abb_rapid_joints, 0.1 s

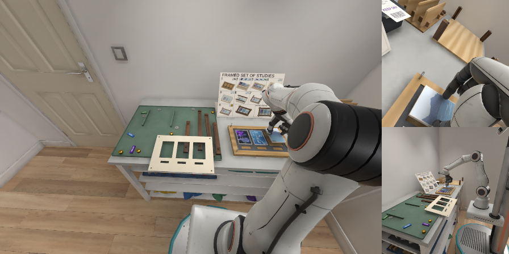R joints 14 12 104 -61 67 75, 584 -250 65, 3 -1 -100, 9 -100 1, 30, tips 21 32 177, 22 102 178, 9 64 89, -14 60 79, -31 60 72. Torso joints 340. Base. Camera 22 168 609, 70 10 -71, 15 -99 0
MoveAbsJ [13.6,11.8,104.1,-61.0,67.1,74.9], vmax, fine, tool0;
g_MoveTo 30.1;
Set_thumb [21.1,31.6,176.7];
Set_index [21.7,102.4,178.3];
Set_middle [9.2,63.5,89.1];
Set_ring [-14.1,60.2,79.4];
Set_little [-31.3,59.6,72.1];
Set_torso [339.9];
Set_base [0.0,0.0,0.0];

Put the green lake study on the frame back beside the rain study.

MoveAbsJ [13.6,11.8,104.7,-61.1,66.7,75.5], vmax, fine, tool0;
g_MoveTo 14.9;
Set_thumb [22.2,47.4,173.7];
Set_index [22.5,88.0,175.7];
Set_middle [9.2,63.6,89.0];
Set_ring [-14.3,60.6,79.1];
Set_little [-30.7,59.6,72.2];
